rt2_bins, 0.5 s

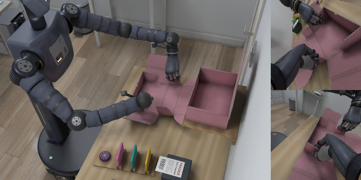R 535 -26 42, -28 0 -96, -1 100 0, 0, tips 16 39 123, 20 51 125, 6 50 125, -13 49 120, -28 49 110. L 654 197 63, 17 7 -98, -7 100 5, 0, tips 16 -41 124, 25 -52 124, 5 -54 125, -12 -54 122, -27 -52 109. Base. Camera 931 -977 1313, -26 61 -74, 94 33 -6

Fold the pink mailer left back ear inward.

0 128 128 128 128 128 128 255 128 128 128 128 128 128 128 128 128 128 128 128 128 128 128 111 128 127 133 54 125 255 128 128 128 128 128 128 128 128 128 128 128 128 128 128 128 128 128 128
